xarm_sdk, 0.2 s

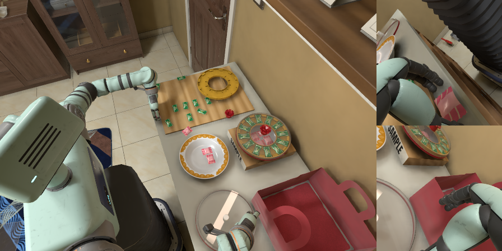R 430 -279 181, 0 0 -100, 94 34 0, 81, tips 13 -10 103, 18 89 104, 3 90 105. L 359 387 18, 0 0 -100, 16 99 0, 58, tips 13 -4 104, 18 -74 105, 3 -75 105. Base. Camera 260 -331 955, 20 51 -84, 90 -43 -5
right.set_servo_cartesian([430.4, -279.2, 181.4, -179.9, 0.0, 109.9])
right.set_gripper_position(850)
right.move_thumb(12.6, -10.4, 103.3)
right.move_index(17.8, 89.0, 104.3)
right.move_middle(3.4, 89.6, 105.3)
left.set_servo_cartesian([358.7, 387.3, 18.1, -179.9, -0.2, 171.0])
left.set_gripper_position(612)
left.move_thumb(12.8, -3.9, 104.4)
left.move_index(17.8, -74.5, 105.4)
left.move_middle(3.1, -74.6, 105.1)
base.move(0.0, 0.0, 0.0)

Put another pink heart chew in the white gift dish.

right.set_servo_cartesian([430.2, -279.3, 181.5, -179.9, -0.1, 109.9])
left.set_servo_cartesian([358.3, 387.1, 10.5, -180.0, -0.2, 171.0])
left.move_thumb(13.0, -4.0, 104.5)
left.move_index(17.8, -73.9, 105.4)
left.move_middle(3.1, -74.8, 105.1)
base.move(0.0, -0.1, 0.0)
